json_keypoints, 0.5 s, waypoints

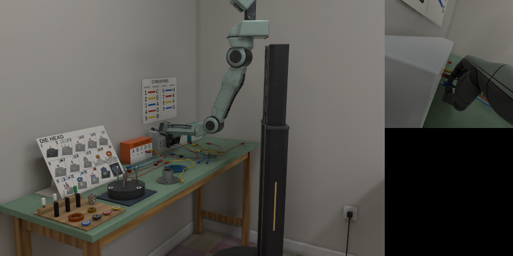R 511 -404 43, 12 -45 -89, -49 -81 34, 0, tips 22 41 128, 25 67 131, 8 54 76, -13 52 67. Base. Camera 193 1939 586, 7 -98 -18, -100 -7 0
{"arm": {"points": [496.0, -350.2, 149.4, 516.0, -395.7, 39.7, 506.0, -412.2, 46.6], "thumb": [21.6, 41.0, 128.4], "index": [24.6, 67.0, 130.7], "middle": [8.3, 54.1, 75.6], "ring": [-13.3, 52.1, 67.1]}, "base": [0.0, 0.0, 0.000]}

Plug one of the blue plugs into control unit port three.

{"arm": {"points": [500.5, -352.0, 149.2, 520.2, -397.6, 39.5, 510.5, -413.8, 46.3], "thumb": [25.6, 66.2, 114.4], "index": [29.6, 44.5, 114.7], "middle": [8.3, 53.4, 76.3], "ring": [-13.3, 51.1, 68.1]}}
